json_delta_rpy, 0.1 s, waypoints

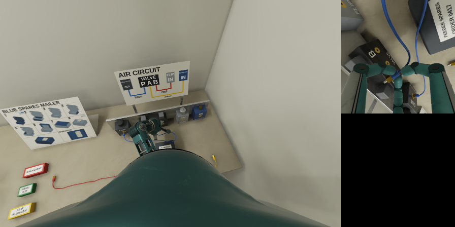R 455 98 915, 25 3 -97, -63 76 -14, 13, tips 0 -16 136, 14 8 133, -11 6 136. Base. Camera 99 -1 1673, 53 0 -85, -1 -100 0

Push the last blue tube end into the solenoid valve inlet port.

{"arm": {"position": {"x": -0.8, "y": 36.4, "z": -27.1}, "rotation": {"roll": 1.0, "pitch": 0.5, "yaw": 2.0}, "grip": 0.01, "thumb": {"thumb_x": 0.0, "thumb_y": 6.0, "thumb_z": -2.0}, "index": {"index_x": -0.4, "index_y": -0.4, "index_z": -0.4}, "middle": {"middle_x": 7.0, "middle_y": -4.0, "middle_z": -4.0}}, "base": {"forward": 0.2, "left": 0.0, "turn_left": -0.1}}
